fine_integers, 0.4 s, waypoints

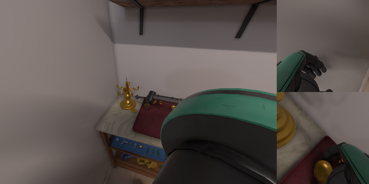R 433 -561 19, 0 0 -100, 65 -76 0, 46, tips 15 17 124, 24 78 125, 6 78 125, -10 40 66, -22 39 59. L 268 230 -13, -3 4 -100, -100 5 3, 39, tips 15 -20 124, 21 -74 125, 4 -74 126, -12 -75 122, -28 -76 109. Base. Head -46 34. Camera 71 -64 602, 57 -59 -57, -72 -70 1
43278,-56126,1941,29486,10828,-68,4603,1532,1674,12406,2403,7768,12524,618,7787,12538,-956,4016,6611,-2162,3856,5938,26782,23009,-1323,-21647,22664,844,3896,1475,-1965,12427,2096,-7362,12542,412,-7362,12551,-1241,-7463,12170,-2756,-7647,10921,0,0,0,-7985,5952

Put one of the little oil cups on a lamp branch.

43272,-56129,1949,29486,10827,-70,3350,1535,2085,12408,2402,6930,12524,616,6948,12537,-958,4020,6549,-2124,3862,5876,26775,23015,-1322,-21647,22664,843,3894,1484,-1932,12448,2093,-7382,12545,414,-7368,12516,-1245,-7496,12166,-2750,-7658,10913,-3,1,-4,-7978,5952
